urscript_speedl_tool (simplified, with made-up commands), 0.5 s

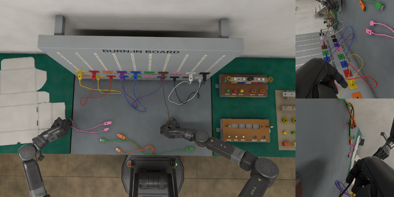R 112 1226 21, -45 52 73, -85 0 -52, 18, tips 17 24 106, 17 70 108, 6 44 74, -10 40 66, -21 39 60. L -420 1112 33, 1 59 81, -100 1 1, 17, tips 15 -24 124, 15 -69 125, 6 -43 74, -10 -40 66, -21 -39 60. Base. Camera 1275, 1 99 13, 100 -1 0

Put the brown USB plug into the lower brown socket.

right: speedl(in_tool([0.002, 0.023, 0.007, 0.57, 0.14, 0.38]), a=5)
right: rq_move(207)
right: set_thumb([0.000, 0.000, 0.000])
right: set_index([0.000, 0.000, 0.000])
right: set_middle([0.000, 0.000, 0.000])
right: set_ring([0.000, 0.000, 0.000])
right: set_little([0.000, 0.000, 0.000])
left: speedl(in_tool([0.000, 0.000, -0.001, 0.00, 0.00, 0.00]), a=5)
left: rq_move(211)
left: set_thumb([0.000, 0.000, 0.000])
left: set_index([0.000, 0.000, 0.000])
left: set_middle([0.000, 0.000, 0.000])
left: set_ring([0.000, 0.000, 0.000])
left: set_little([0.000, 0.000, 0.000])
set_base([0.000, 0.000, 0.000])
